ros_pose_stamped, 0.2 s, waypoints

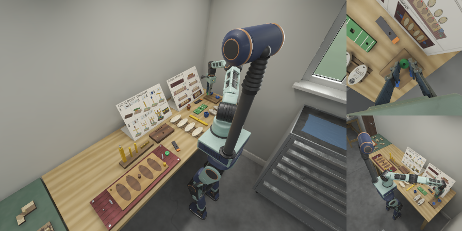R 437 -507 76, 0 -1 -100, 87 -50 0, 29. Base. Camera -225 744 942, 51 -56 -65, -74 -67 0
pose: {position: {x: 0.4365, y: -0.5068, z: 0.0761}, orientation: {x: 0.865, y: 0.502, z: -0.001, w: 0.003}}
gripper: {position: 0.0288}
base: {forward: 0.0000, left: 0.0000, turn_left: 0.000}

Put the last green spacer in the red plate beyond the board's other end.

pose: {position: {x: 0.4358, y: -0.4990, z: 0.0912}, orientation: {x: 0.865, y: 0.502, z: -0.001, w: 0.003}}
gripper: {position: 0.0004}
